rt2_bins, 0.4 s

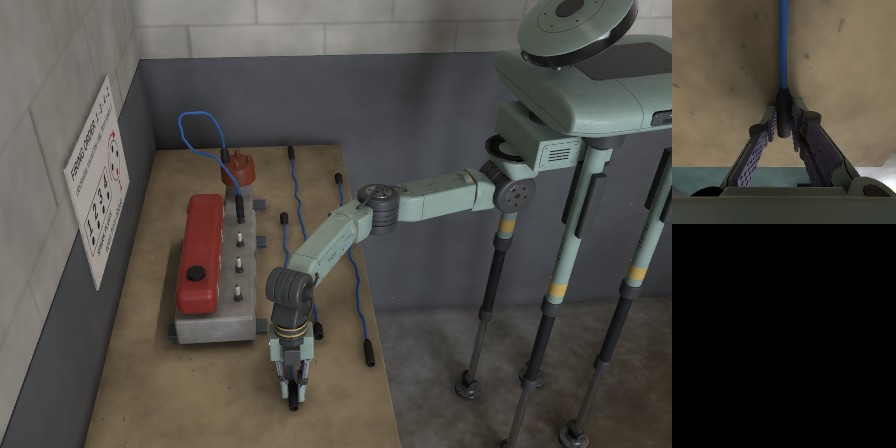R 845 344 25, 3 14 -99, -98 18 0, 18. Base. Camera 1009 1198 1091, -22 -77 -60, -96 27 2

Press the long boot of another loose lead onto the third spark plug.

0 135 119 155 119 123 135 254 128 128 128
